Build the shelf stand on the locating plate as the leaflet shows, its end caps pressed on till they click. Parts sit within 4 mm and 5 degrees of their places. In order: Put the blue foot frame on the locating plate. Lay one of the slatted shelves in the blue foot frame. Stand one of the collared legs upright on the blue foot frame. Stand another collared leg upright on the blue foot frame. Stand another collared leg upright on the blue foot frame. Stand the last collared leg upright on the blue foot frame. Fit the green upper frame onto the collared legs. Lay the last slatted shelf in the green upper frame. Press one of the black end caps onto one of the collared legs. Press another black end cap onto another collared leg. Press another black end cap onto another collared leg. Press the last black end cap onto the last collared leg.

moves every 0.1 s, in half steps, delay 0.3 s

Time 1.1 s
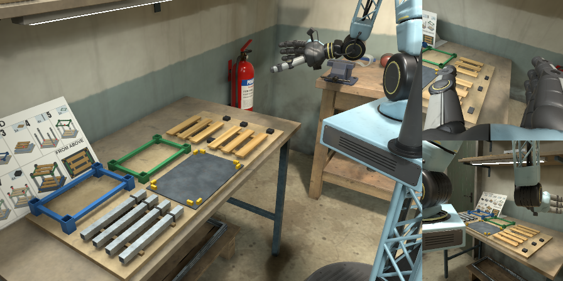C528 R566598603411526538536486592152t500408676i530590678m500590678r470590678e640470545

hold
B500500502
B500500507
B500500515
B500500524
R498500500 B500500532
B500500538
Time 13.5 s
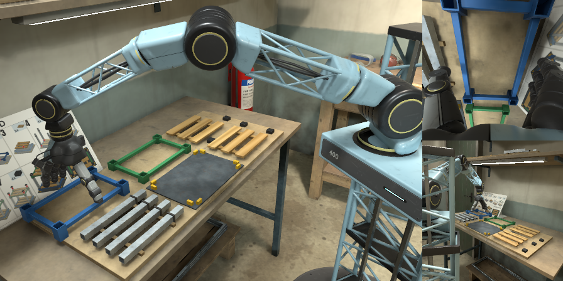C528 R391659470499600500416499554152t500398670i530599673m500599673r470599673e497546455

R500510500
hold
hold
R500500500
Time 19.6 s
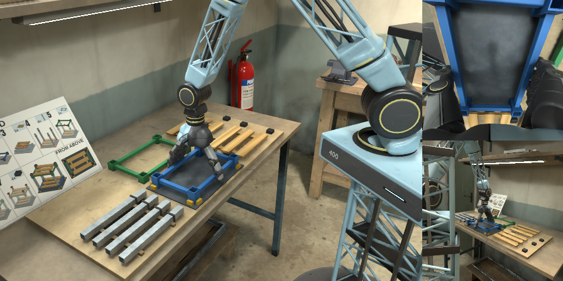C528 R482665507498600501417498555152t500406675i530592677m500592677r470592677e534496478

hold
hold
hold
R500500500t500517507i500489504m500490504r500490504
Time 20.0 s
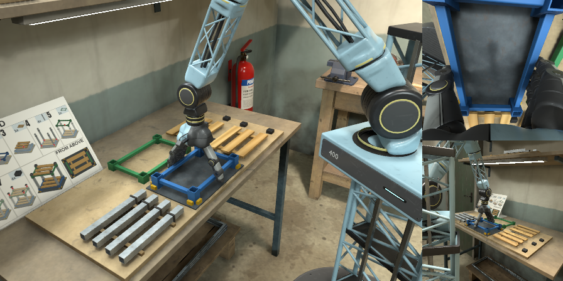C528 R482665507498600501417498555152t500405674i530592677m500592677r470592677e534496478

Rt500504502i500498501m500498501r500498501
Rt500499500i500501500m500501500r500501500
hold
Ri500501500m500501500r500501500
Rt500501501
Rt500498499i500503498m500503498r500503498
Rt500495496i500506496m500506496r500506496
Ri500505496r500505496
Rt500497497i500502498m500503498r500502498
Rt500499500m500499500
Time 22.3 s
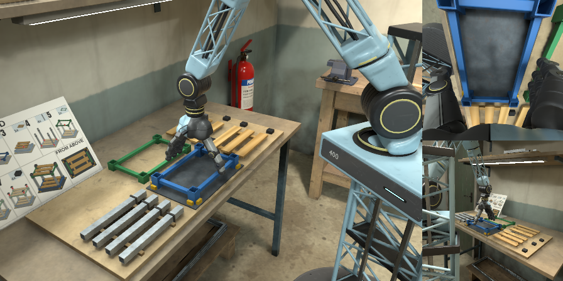C528 R482657507498600501417498555152t500400671i530598674m500598674r470598674e539491476

R513492506503500504500t500505503i500494504m500493504r500494504
R527486512505500509500t500508504i500491504m500490504r500491504
R544478522506500513500t500511504i500489503m500488503r500489503
R557476529510500517500t500510502i500488501m500488501r500488501
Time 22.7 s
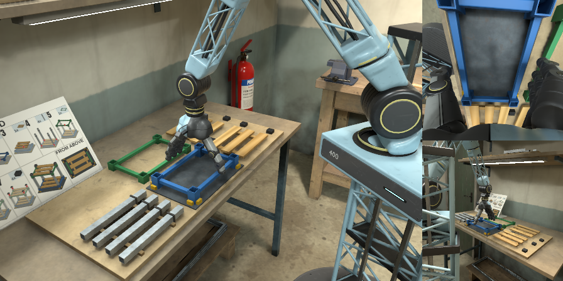C528 R483657507498600501417498555152t500400672i530597674m500597675r470597675e540491476

R570472539511498522500i500489500m500490500r500489500
R575472544511500522500t500501500i500490500m500491500r500490500
R567478547512500518500t500501500i500490500m500491500r500490500
R553490545511500511500t500504500i500490500m500490500r500490500
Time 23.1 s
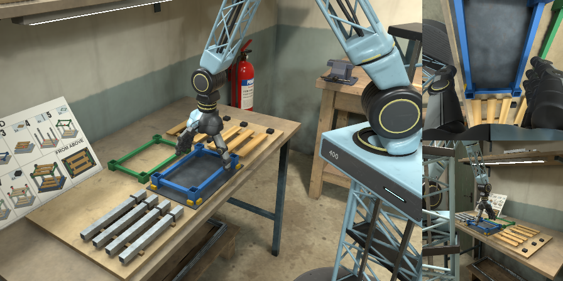C528 R492653512487599507417486554147t500412676i530583678m500582678r470583678e552483479

R543498544509500509500t500509500i500489500m500489500r500489500
R540502548507500507500t500511500i500495500m500496500r500496500
R539504555506500503500t500511500i500495500m500496500r500496500
R540508566502502498500t500511500m500497500r500497500
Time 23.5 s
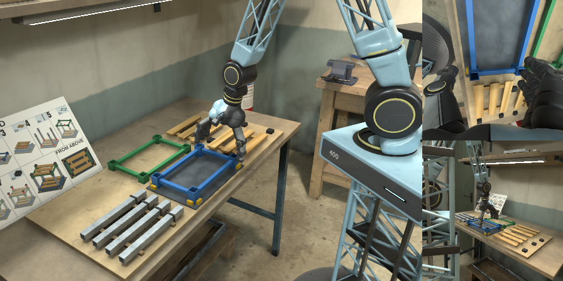C528 R504649521476596514419472552136t500413676i530572678m500572678r470572678e563479485

R548512585497502490500t500511500
R555512602490502483500t500503500i500497500m500497500r500497500
R557508606483502476500t500499500i500499500m500500499r500500499
R554506598480500471500t500501500m500499500r500499500
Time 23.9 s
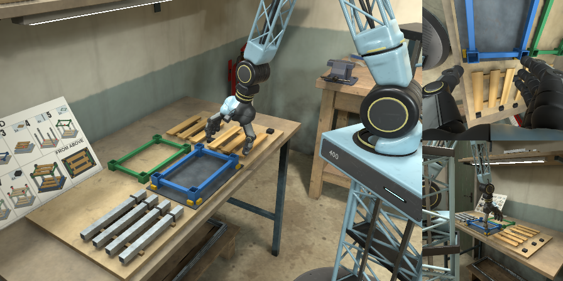C528 R513650535475595518420469552115t500427676i530565678m500565678r470565678e569479497

R544506578481500473500t500503500
R531508554486500480500t500511501i500495501m500495501r500495501
R518514531492502487500t500504500i500501500m500501500r500501500
R506514513i500501500m500501500r500501500
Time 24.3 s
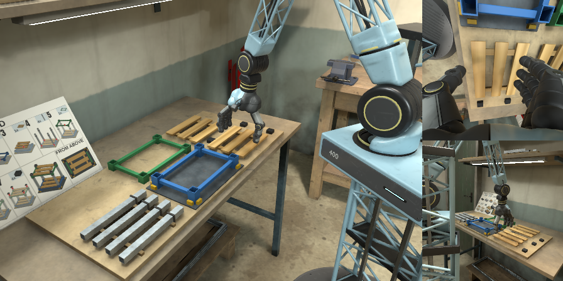C528 R525652556492599506417490554111t500429676i530564678m500564678r470564678e568484509

R501510504500500498500
hold
hold
hold
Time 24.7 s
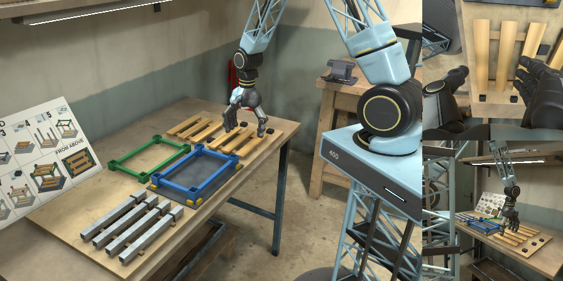C528 R528655562499600500417499555105t500435677i530563678m500563678r470563678e565487513

hold
R502514500
R502530500
R502544500502500500500
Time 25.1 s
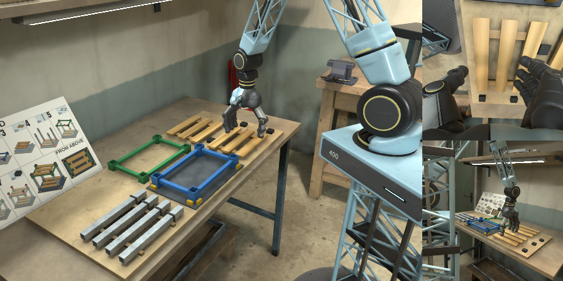C528 R528655562499600500417499555106t500434676i530564678m500563678r470563678e565487513

R502546500
R502542500
R502532502
R502522500
